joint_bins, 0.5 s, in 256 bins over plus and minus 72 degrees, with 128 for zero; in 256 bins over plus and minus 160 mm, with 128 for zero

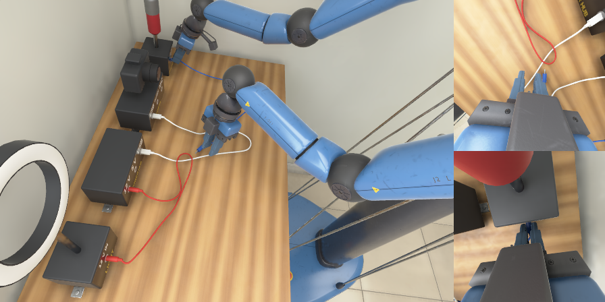R joints 22 33 53 9 -65 -25, 672 -424 51, 39 0 -92, 0 -100 0, 10. L joints -39 20 80 -17 -99 82, 499 -37 76, 20 21 -96, 72 -69 0, 22. Torso joints 793. Base. Camera 482 404 731, -4 -56 -83, -99 -10 11

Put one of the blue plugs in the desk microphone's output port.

128 128 127 128 129 129 76 139 114 148 143 140 122 75 128 128 128 128
